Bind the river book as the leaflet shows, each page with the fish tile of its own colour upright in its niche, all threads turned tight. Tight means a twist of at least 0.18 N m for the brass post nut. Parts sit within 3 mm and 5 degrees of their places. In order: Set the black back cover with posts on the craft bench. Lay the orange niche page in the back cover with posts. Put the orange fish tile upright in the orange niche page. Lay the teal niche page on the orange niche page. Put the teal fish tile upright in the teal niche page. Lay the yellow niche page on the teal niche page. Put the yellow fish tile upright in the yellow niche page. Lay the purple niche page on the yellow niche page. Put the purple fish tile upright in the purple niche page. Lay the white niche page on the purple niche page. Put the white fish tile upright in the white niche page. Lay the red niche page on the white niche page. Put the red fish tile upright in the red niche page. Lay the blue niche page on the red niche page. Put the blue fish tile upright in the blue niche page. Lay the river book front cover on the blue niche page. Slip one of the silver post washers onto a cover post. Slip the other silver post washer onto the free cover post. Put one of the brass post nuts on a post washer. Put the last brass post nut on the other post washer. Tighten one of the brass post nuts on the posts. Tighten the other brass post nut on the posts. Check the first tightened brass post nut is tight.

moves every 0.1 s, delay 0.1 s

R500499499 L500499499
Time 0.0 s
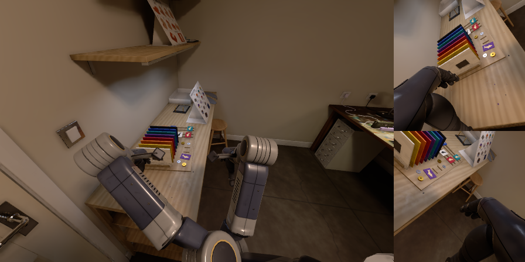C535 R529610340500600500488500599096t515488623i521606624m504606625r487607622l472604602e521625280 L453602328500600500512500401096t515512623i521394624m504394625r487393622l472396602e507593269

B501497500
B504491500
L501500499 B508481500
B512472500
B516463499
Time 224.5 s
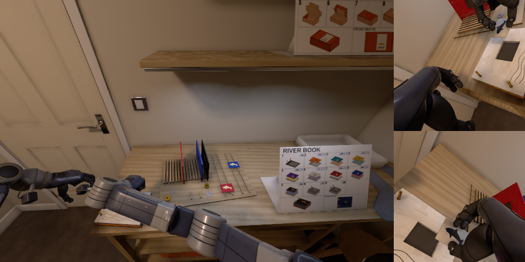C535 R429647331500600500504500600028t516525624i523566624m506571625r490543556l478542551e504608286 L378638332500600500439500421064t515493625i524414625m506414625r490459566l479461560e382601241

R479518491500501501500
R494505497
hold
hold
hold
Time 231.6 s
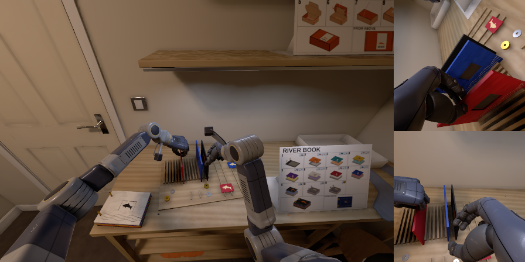C535 R512607351451587511531506595028t515525624i524568625m506568626r490540566l479539560e550629286 L478630382495594534401500484001t515461624i523445625m506444625r490459564l479461558e417591297

Lt502482493i498510497m500509496r500500497l501499497
hold
Lr500500497l500500498
Lr500500497l500500498
hold
Lr500499497l500499498
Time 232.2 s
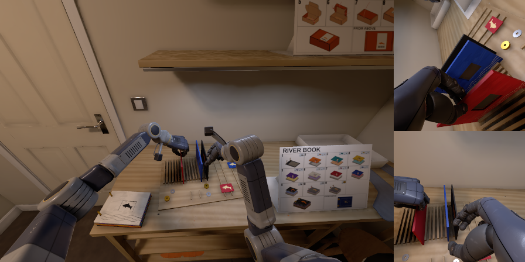C535 R512607351451587511531506595028t515525624i524568625m506568626r490540566l479539560e550629286 L478630382495594534401500484001t515461624i523445626m507445625r490459559l479460553e417591297

L499499499
hold
Lr499499499l500499499
hold
hold
R494497498500502503500e501499501 L501483497499500500500e499489503
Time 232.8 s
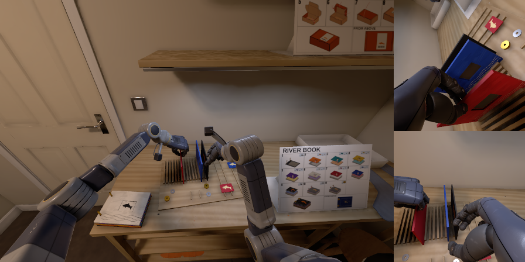C535 R512607351451587511531506595028t515525624i524568625m506568626r490540566l479539560e550629286 L478630382495594534401500484001t515461624i523445626m507445625r490458556l478459551e417591297

R488495498500504505500 L502467495498500500500e499481506
R487494498500504506500 L503460488492500499500e502478507
R487494497500504507500 L503461481486500498500e505475509
R487494498501504507500 L501466480483498497500
R487495498501504507500 L498473482482495496500
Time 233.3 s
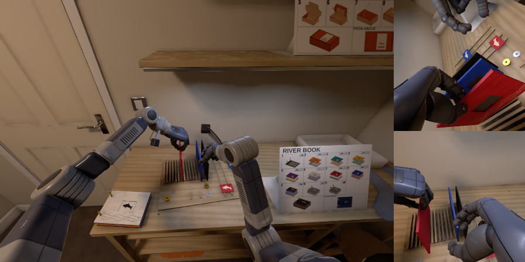C535 R504604351443580515537509593028t515525624i524568625m506568626r490540566l479539560e548628287 L479612375498599516401500483001t515461624i523445626m507445625r490458556l478459551e417580301

R487495498500504506500 L494481486484492496500
R487495498500504506500 L490488490486489496500
R486494498500504507500 L486494493486487496500
R486494497500504507500 L485497495487487496500
R487495497501504506500 L484499497488486497500
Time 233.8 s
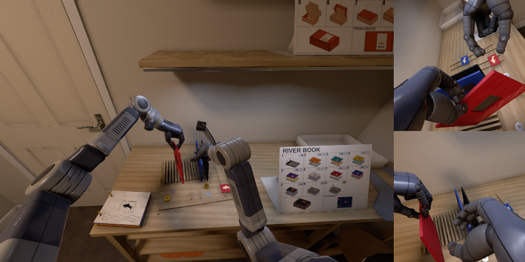C535 R497601350434573519542514589028t515525624i524568625m506568626r490540566l479539560e544628286 L474606369506599489407501463001t515461624i523445626m507445625r490458556l478459551e416577300

R487495498501504506500 L484501498489485497500
R486494498500503507500 L484502498489485497500
R487494498500504507500 L483502498489485497500
R487495497500504507500 L483501498490485497500e491500496
R488495497500503506500 L483501498490485497500e490500494
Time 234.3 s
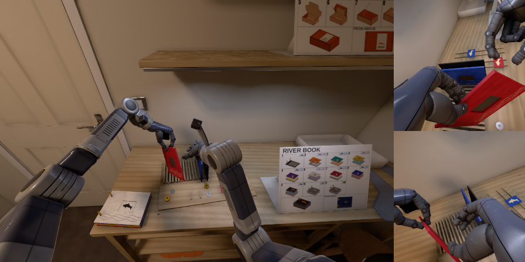C535 R489598350427564525547520586028t515525624i524568625m506568626r490540566l479539560e541629285 L465607368518594471422496438001t515461624i523445626m507445625r490458556l478459551e411579297

R493497498501502503500 L484501497489485497500e492501495
R498499499501501501500 L484502497489485497500e493502496
L484503498489486497500e494502495
R501499499 L484502498489486497500
L484502497489485497500
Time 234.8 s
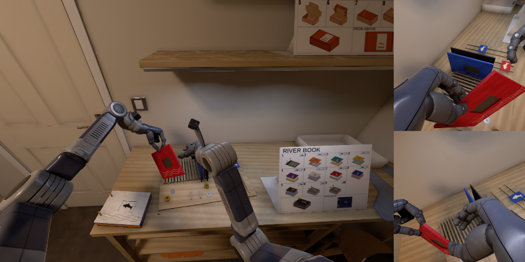C535 R487598350426562527548521585028t515525624i524568625m506568626r490540566l479539560e540629285 L456609367533585460441485420001t515461624i523445626m507445625r490458556l478459551e406580294

L485502497490486497500
L491501497494492498500
hold
hold
hold
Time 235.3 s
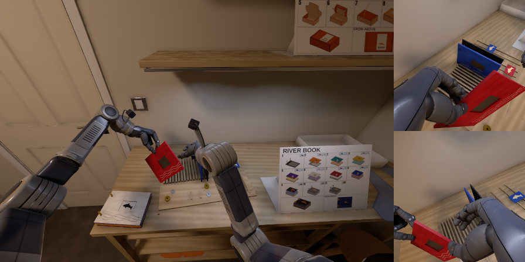C535 R487598350426562527548520585028t515525624i524568625m506568626r490540566l479539560e540629285 L452609366542580457452479415001t515461624i523445626m507445625r490458556l478459551e404581292

hold
hold
R501500498 L501499499500499500500
hold
hold
hold
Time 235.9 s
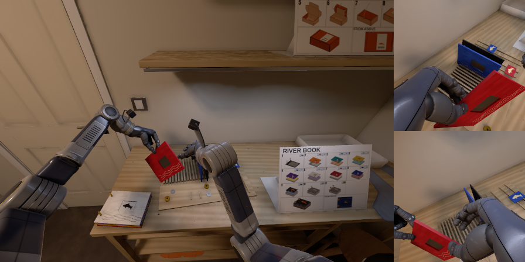C535 R487598350426562527548520585028t515525624i524568625m506568626r490540566l479539560e540629284 L452609366542580457453479415001t515461624i523445626m507445625r490458556l478459551e403581292

R489512502500501504500t500504500i500496500m500496499
R479524505501503508500
R478523506501503507500t500501500i500499500m500498500
R483515504t500509498i499497499m500495499r500500498l500500498
R491507502t500502500i500499500m500499500r500500499l500500499
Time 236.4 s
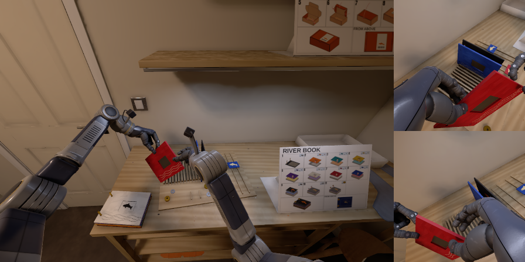C535 R479606352422555530549524584022t515528624i524565625m506565625r490540566l479539560e540633278 L452609366542580457452479415001t515461624i523445626m507445625r490458556l478459551e403581292

Rt501510498i499495499m500496498r500500498l500501498
Rt500497501i501501501m500502501r500500501l500500501
Rt500502500i500499500m500498500r500500501l501500500
Rt499498502i501499501m500499502l500500501
Rt499502501i500496500m500496500
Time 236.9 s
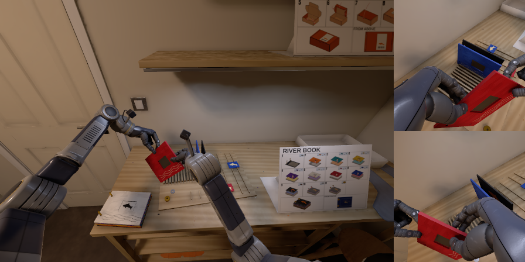C535 R477607353422555530549524584014t516533624i524563625m506562625r490540566l479539559e540633278 L452609366542580457453479415001t515461624i523445626m507445625r490458556l478459551e403581292

R501500499t499503500i500496500m500496500l500500501
Rt500505500i500495500m500495500
Rt500505500i500495500m500495500 Lt501483494r500499499
Ri500495500m500495500
Ri500495500m500497500
